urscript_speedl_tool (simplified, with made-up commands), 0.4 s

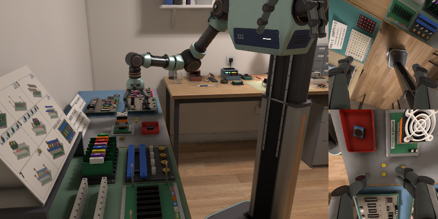R -145 436 1305, 0 100 0, -99 0 -11, 54, tips 0 -36 146, 12 35 147, -12 34 147. L 272 30 627, 0 100 0, -48 0 88, 126, tips 0 75 145, 12 -74 147, -12 -74 147. Base. Camera 526, 0 33 94, 100 0 0

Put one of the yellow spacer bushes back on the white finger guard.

right: speedl(in_tool([-0.001, -0.001, 0.102, 0.00, 0.00, 0.01]), a=5)
right: rq_move(145)
right: set_thumb([0.000, 0.000, 0.000])
right: set_index([0.000, 0.000, 0.000])
right: set_middle([0.000, 0.000, 0.000])
left: speedl(in_tool([0.002, -0.001, 0.001, 0.00, 0.00, 0.00]), a=5)
left: rq_move(0)
left: set_thumb([0.000, 0.000, 0.000])
left: set_index([0.000, 0.000, 0.000])
left: set_middle([0.000, 0.000, 0.000])
set_base([0.000, 0.000, 0.000])
